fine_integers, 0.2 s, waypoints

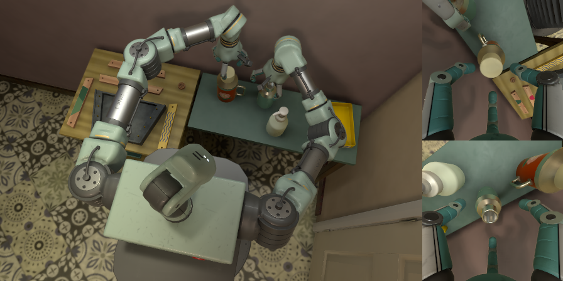R 575 -181 176, 8 9 -99, 87 48 11, 104, tips 0 -61 147, 52 30 147, -52 30 147. L 584 -16 227, -1 1 -100, -100 5 1, 70, tips 0 43 146, 37 -22 147, -37 -22 147. Base. Camera -32 -98 1238, 30 8 -95, 20 -98 -1
57503,-18087,17587,15733,26865,1766,10434,0,-6081,14666,5167,3004,14687,-5186,3006,14665,58444,-1587,22709,21585,-22792,-149,7045,0,4342,14615,3734,-2159,14658,-3734,-2157,14659,0,0,0

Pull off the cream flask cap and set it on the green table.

56474,-16382,17636,14673,26688,4494,10666,0,-6178,14650,5299,3095,14660,-5331,3072,14638,58596,-2136,21654,21597,-22815,-43,7106,0,4331,14599,3769,-2167,14663,-3771,-2166,14664,-1,1,-3
